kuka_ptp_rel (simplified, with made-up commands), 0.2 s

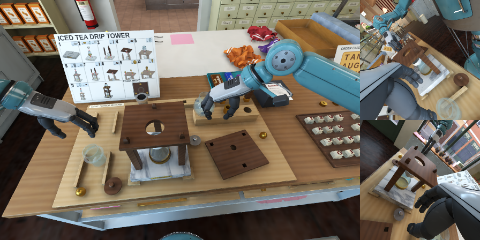R joints 73 52 -62 109 92 -67 -25, 471 -157 942, 0 0 -100, 25 97 0, 35, tips 15 22 124, 24 72 126, 7 72 126. L joints 69 66 -57 107 110 -74 -54, 438 256 949, 1 -1 -100, -3 100 -1, 67, tips 15 -6 125, 24 -88 125, 6 -88 126. Torso joints 271. Base. Camera 158 -7 1320, 63 -6 -78, -10 -100 0

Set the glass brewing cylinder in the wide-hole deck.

R: GRIP(35.0)
L: PTP_REL {A1 -1.95, A2 -3.16, A3 -2.17, A4 -5.31, A5 0.39, A6 -2.84, A7 -11.55}
L: GRIP(67.2)
